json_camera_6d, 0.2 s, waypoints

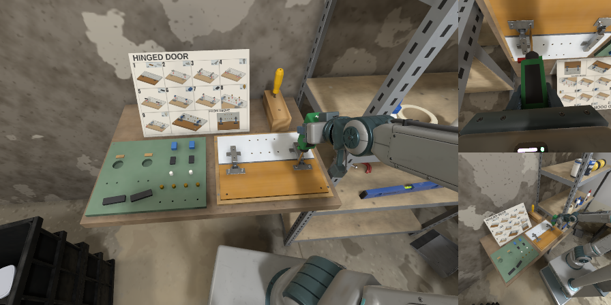R 227 -67 593, -11 -17 98, -99 11 -10, 42. Base. Camera 587, 0 -64 -77
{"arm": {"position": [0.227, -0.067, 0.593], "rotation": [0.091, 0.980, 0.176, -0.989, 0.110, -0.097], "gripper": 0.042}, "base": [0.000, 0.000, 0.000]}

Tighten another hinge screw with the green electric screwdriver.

{"arm": {"position": [0.224, -0.085, 0.569], "rotation": [0.092, 0.980, 0.179, -0.989, 0.110, -0.094], "gripper": 0.033}, "base": [0.000, 0.000, 0.000]}
